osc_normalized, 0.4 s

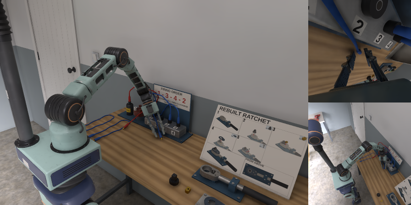R 582 -17 36, -7 -55 -83, 70 -63 35, 35. Base. Camera -338 -742 737, 70 59 -40, 65 -76 1

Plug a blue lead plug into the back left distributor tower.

[0.005, 0.000, -0.010, 0.000, 0.000, 0.000, 0.49, 0.000, 0.000, 0.000]
